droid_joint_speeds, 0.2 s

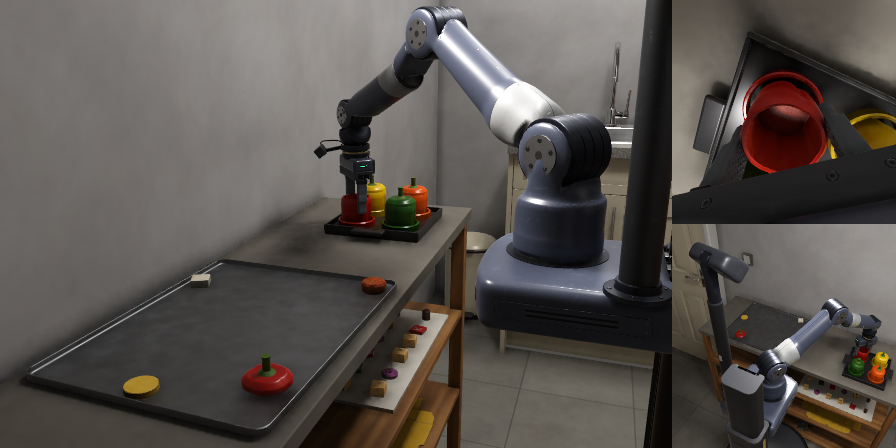R joints 34 64 53 0 64 -75, 555 -338 63, 0 1 -100, 65 -76 -1, 69. Torso joints 580. Base. Camera -5 1082 461, 38 -88 -28, -92 -39 -3

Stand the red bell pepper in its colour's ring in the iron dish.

[0.00, 0.06, -0.01, 0.00, -0.04, -0.04, 0.20, 0.000, 0.000, 0.000, 0.00]
